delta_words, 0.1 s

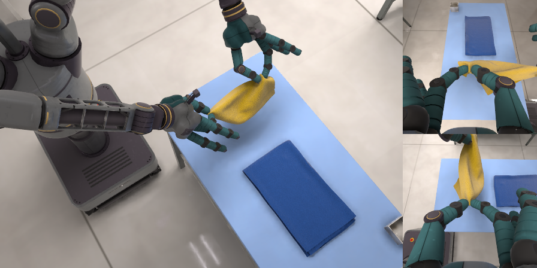R -38 1319 613, 56 74 37, 56 -1 -83, 3, tips 0 -18 231, 37 136 226, 0 13 234, -37 137 226. L 163 1299 768, 39 70 -60, -84 0 -55, 5, tips 0 18 232, 37 -158 212, 0 -15 235, -37 -156 214. Camera 2396, -4 93 37, 100 5 0

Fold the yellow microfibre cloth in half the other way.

R right 1 up 3 close 3t500503499i500494503m500496498r500493504 L right 0 close 5t500497499i500500500m500503499r500495496
